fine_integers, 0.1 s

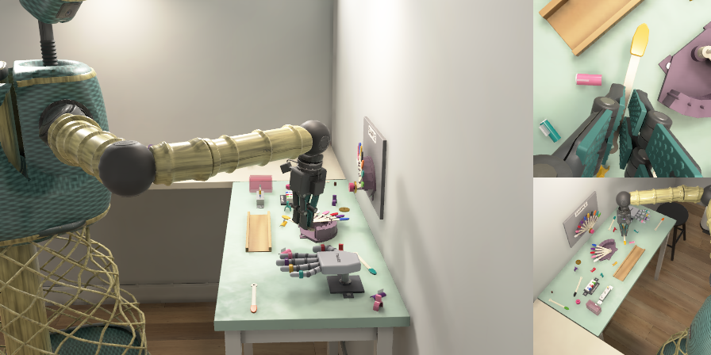R 610 -600 92, -4 16 -99, 97 23 0, 8. Camera -6 -1924 677, 35 89 -31, 93 -37 -2
61035,-59979,9151,-18650,-23523,-1527,759

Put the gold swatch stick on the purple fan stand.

62623,-58563,9165,-23331,-19310,-2032,496
